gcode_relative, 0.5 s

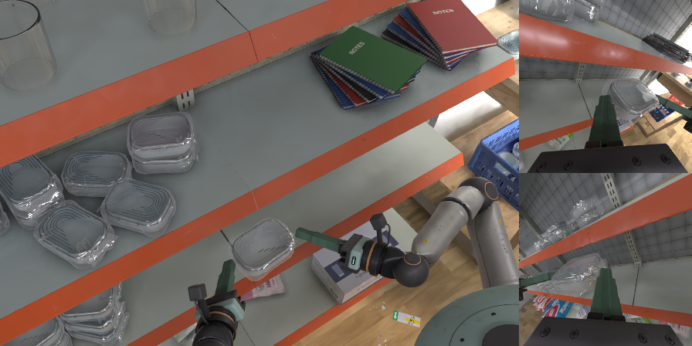R 432 39 948, 85 49 -18, 34 -78 -52, 0. L 446 209 952, 74 -57 -36, -39 -80 46, 0. Camera 19 411 1847, 52 -33 -78, -54 -84 0

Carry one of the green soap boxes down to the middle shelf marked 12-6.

T1 G91 G1 X40.2 Y-81.5 Z-38.6 A-0.2 B0.2 C3.2 S0.0
T2 G91 G1 X30.8 Y-81.1 Z-38.3 A-0.2 B-0.2 C3.4 S0.8
